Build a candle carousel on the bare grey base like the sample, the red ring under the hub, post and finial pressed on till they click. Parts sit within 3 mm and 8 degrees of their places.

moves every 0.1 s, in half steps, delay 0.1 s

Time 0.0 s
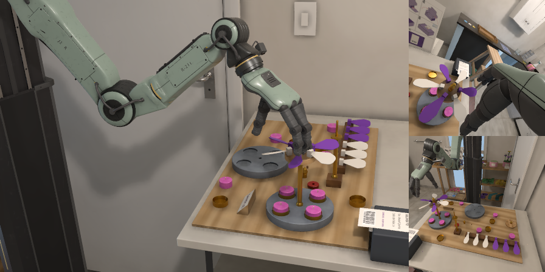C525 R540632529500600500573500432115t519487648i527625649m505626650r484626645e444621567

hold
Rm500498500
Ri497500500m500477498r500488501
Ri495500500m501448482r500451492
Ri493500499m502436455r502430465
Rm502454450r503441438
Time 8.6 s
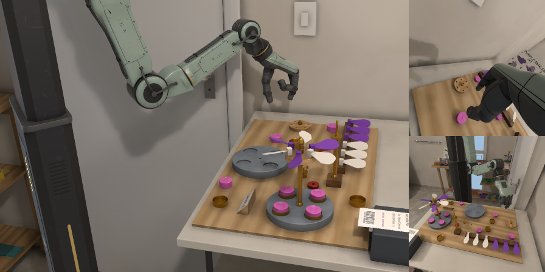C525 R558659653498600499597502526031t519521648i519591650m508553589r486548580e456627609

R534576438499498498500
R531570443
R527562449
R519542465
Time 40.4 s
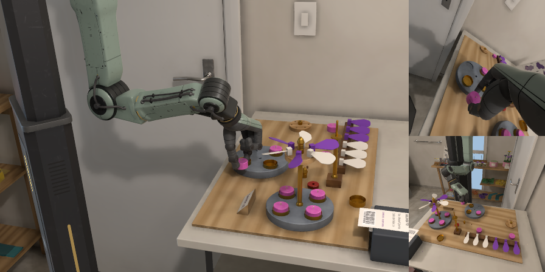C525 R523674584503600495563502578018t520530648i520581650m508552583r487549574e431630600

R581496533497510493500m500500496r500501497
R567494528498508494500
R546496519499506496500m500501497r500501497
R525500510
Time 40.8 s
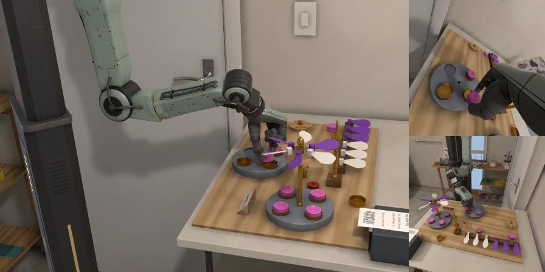C525 R540673591505600492569502573018t520530648i520581650m508553579r487550570e440630597

R510500503499502498500
hold
hold
hold
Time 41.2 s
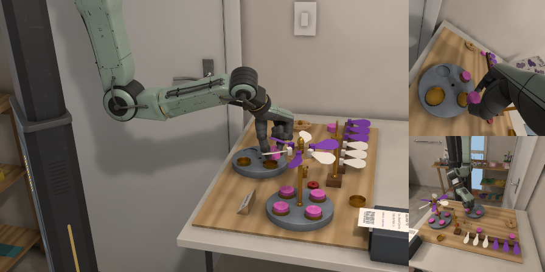C525 R544673592506599491570502571018t520530648i520581650m508554577r486551568e442630596

Rm500501499r500501499
hold
hold
R493510505
R487520511
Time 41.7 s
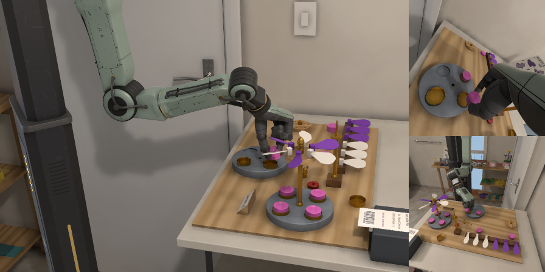C525 R544673592506599491570502571019t520530648i520581650m508554576r486552567e441630596

R489524511
R494522507
R495514504
R497508503
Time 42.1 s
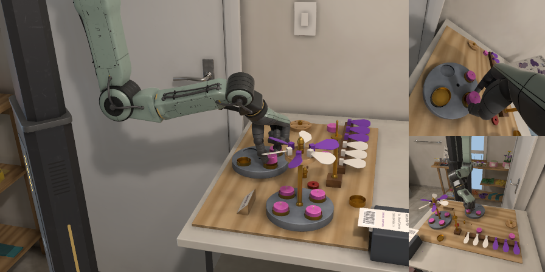C525 R542678594506599491570502571019t520530648i520581650m508555576r486552567e438630597

R499508503
R498512501
R500508500
hold
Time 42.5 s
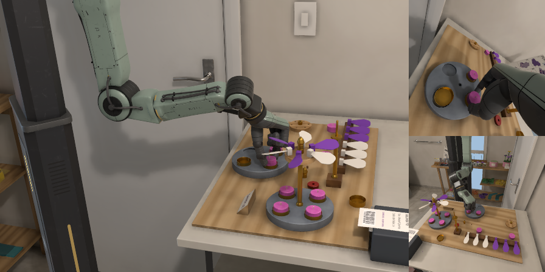C525 R541680594506599491570502571019t520530648i520581650m508555576r486552567e438630598

R500500500
hold
Rt501507499i501493499
R500500500t500502500i500498500
R500502500t500499500i500501500
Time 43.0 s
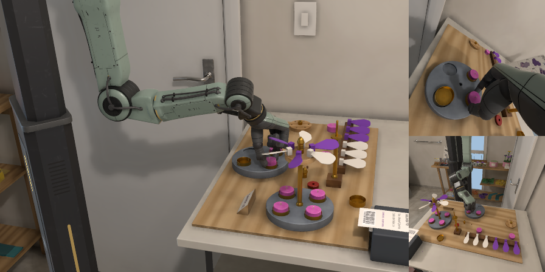C525 R541680594506599491570502571019t520530648i520581650m508555576r486552567e438630598

hold
Rt500499500
Rt500499500i500501500
Rt500497500i499503500
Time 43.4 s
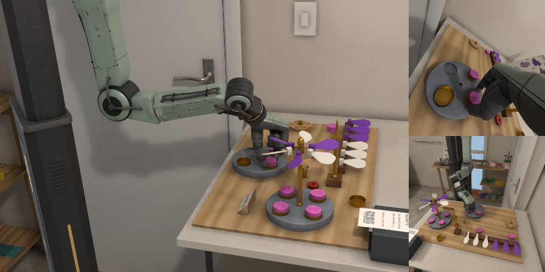C525 R541680594506599491570502571021t519528649i520582650m508554576r486552567e438630598

Rt500494500i499507500m500499504r500499503
Rt500496500m500498508r500499506
Rm500498509r500499506
Ri500501500m500499508r500499507
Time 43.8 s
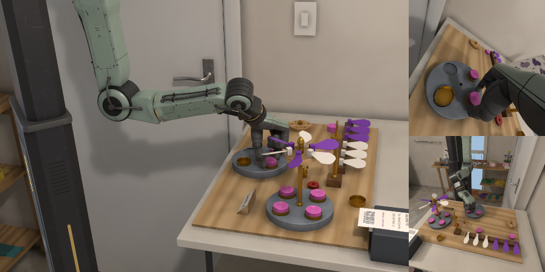C525 R541680594506599491570502571028t519523649i519588650m508553580r487551570e438630598

R500492500t500498500i500502500m500500506r500499506
R500480500t500497500i500503500m500500503r500498505
R510468505m500501502
R530460510503500501500
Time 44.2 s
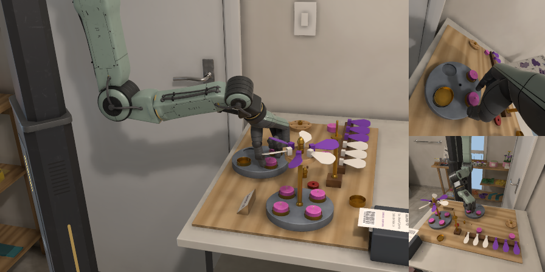C525 R541679594506599491570502571030t519522649i519591650m508552588r487550578e438630597

R554470518503500503500
R576494524504500505500
R588512528504500505500
R591514529503500503500
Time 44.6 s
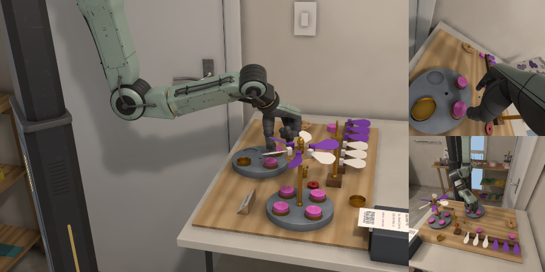C525 R552673598504600493570502571033t519520649i519593650m508553589r487548579e449629595

R590514532505498502500
R590514532505498502500
R584514528505500502500
R574512525
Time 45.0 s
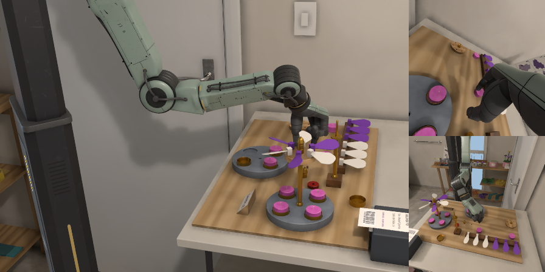C525 R569676604501600496569502572033t519520649i519593650m508553589r487548579e469623594

R557508519503500501500
R532504511
R515502505
hold
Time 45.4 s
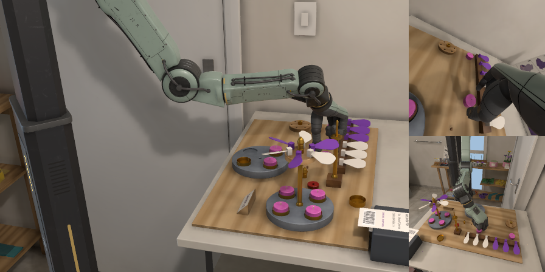C525 R584678609498600498569502572033t519520649i519593650m508553589r487548579e482617594

hold
hold
hold
hold
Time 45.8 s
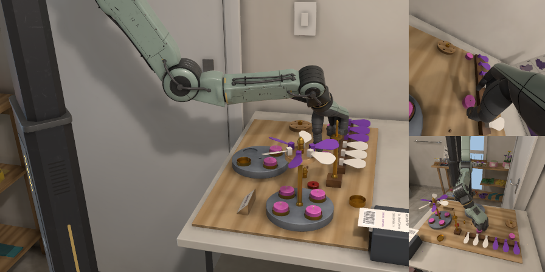C525 R585678610499600499569502572033t519520649i519593650m508553589r487548579e483617594

R502514499t500504500i500495500
R502530499t500506500i500494500
R500536500i500494500
R500532500t501504500i501494500
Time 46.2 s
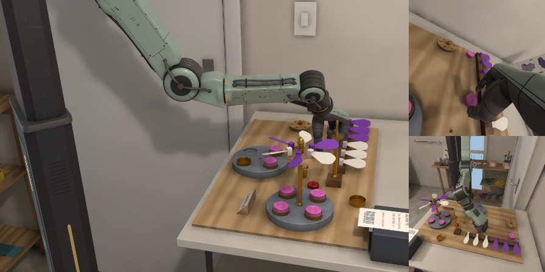C525 R585683610499600499569502572027t519524649i519588650m508553589r487548579e483617594

R500518500t500504500i501494500
Ri501494500
Rt500504500i501494500
Rt501500500i500498500
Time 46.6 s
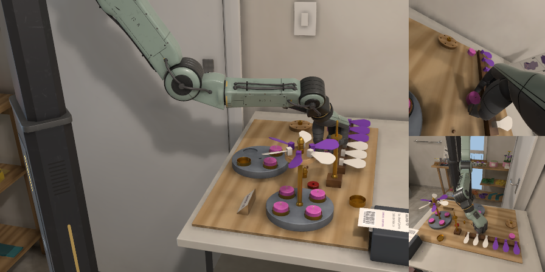C525 R585686609499600499569502572020t519528649i520582650m508553589r487548579e484616594

R499498498t500504499i500495499m500500499
R497486499t501508498i501492498m500499496r500500497
R489472498500498500500t500511498i501490497r500500496
R464462495499490498500m500500496
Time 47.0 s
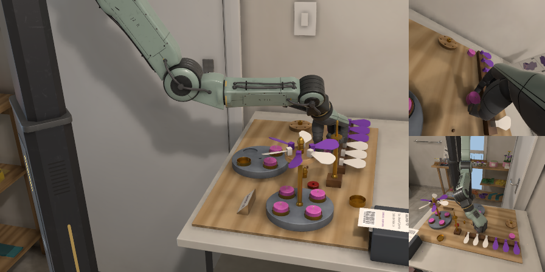C525 R585685609499600499569502572019t520528649i520580650m508553588r487548579e483617594

R434460491499482498500t500511498i501490498m500500496r500500497
R416466488497478499500t501511498m500500496r500500497
R409470486497476497500m500500496r500500497
R407476487499474496500i502489497m500500496r500501497
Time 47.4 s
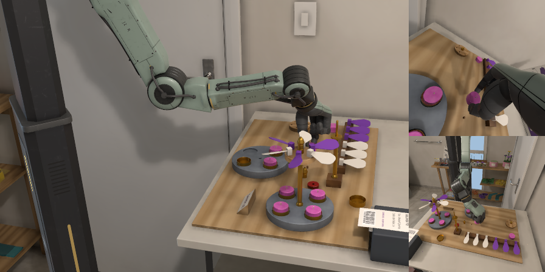C525 R573677607501600497561501579018t519529648i520580650m509552582r487548574e472622593

R404480486497472499500m500500496r500501497
R402486485497472499500
R402492486499472498500m500501498r500501497
R402498486499472498500
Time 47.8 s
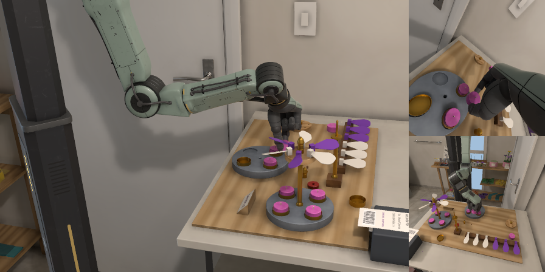C525 R552672604506600496544501590018t519529649i521580650m509552578r487549570e457627594

R404504486497474499500
R416508488497476499500i501490498m500501499r500502499
R432508490499480498500
R457506493500488500500
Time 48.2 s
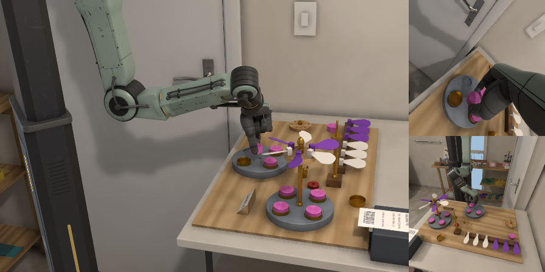C525 R530672601511599496524501597018t519529648i520580650m509554576r487551568e442630596

R479504495501494502500
R493502498
hold
hold
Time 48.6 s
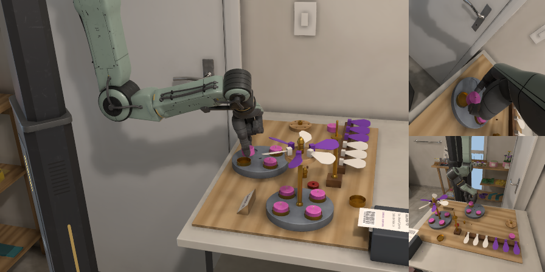C525 R526673600511599497520501598019t519529648i520580650m509554576r487552567e438630597

hold
hold
R492508501
R484518502
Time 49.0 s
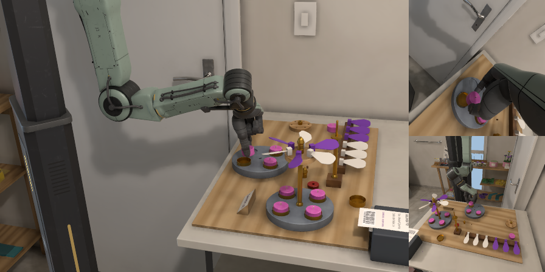C525 R526673600510599497520501598019t519529648i520580650m509554576r487552567e438630597

R484524502
R489522500
R494514500
R494508502
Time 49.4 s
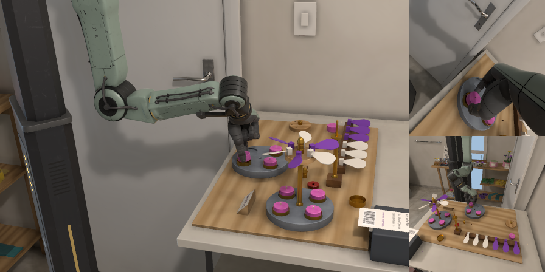C525 R522678600510599497520501598019t519529648i520580650m509554576r487552567e435630598

R496508501
R500512500
hold
hold
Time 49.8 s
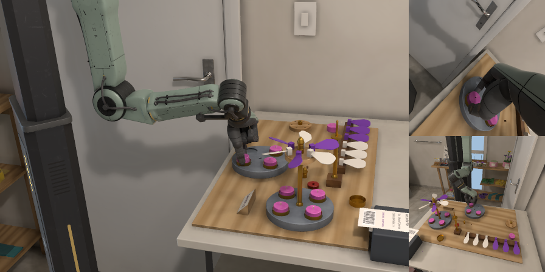C525 R522680601510599497520501598019t519529648i520580650m509554576r487552567e434630598

hold
R500500500
Rt502508498i501492498
Rt500503500i500497500
R500502500t500499500i500501500
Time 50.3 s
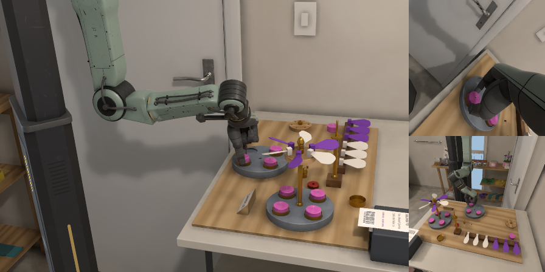C525 R522680601510599497520501598019t520529648i520580650m509554576r487552567e434630598

hold
Rt500499500i500501500
Rt500499500
Rt500497500i500503500
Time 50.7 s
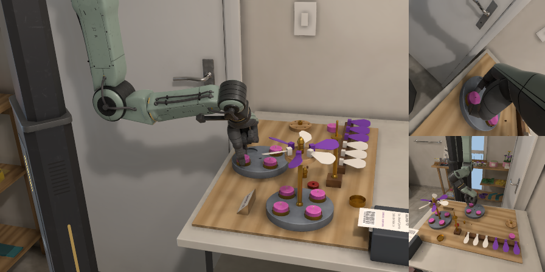C525 R522680601510599497520501598022t519527649i520582651m509554576r487552567e434630598

Rt500494500i499508499m500499504r500498503
Rt500495500m500499507r500497507
Rt500498500i499504500m500500507r500497508
Ri500501500m499500507r500499507
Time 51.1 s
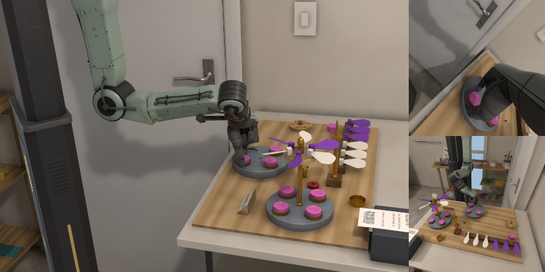C525 R522680601510599497520501598030t519522649i519589650m509553581r487549572e434630598

R500492500t500498500i500502500m499499506r500500505
R500478500t500495500i500505500
R513460499499504498500m500500502r500500502
R534444500499514498500m500500502
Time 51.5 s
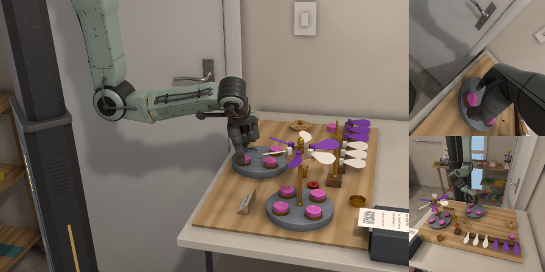C525 R522677600510599497520501598034t519519649i519593650m508552588r487549579e434630598

R558436499499524498500
R575434499499532496500
R582436500496536495500
R584434500496536495500
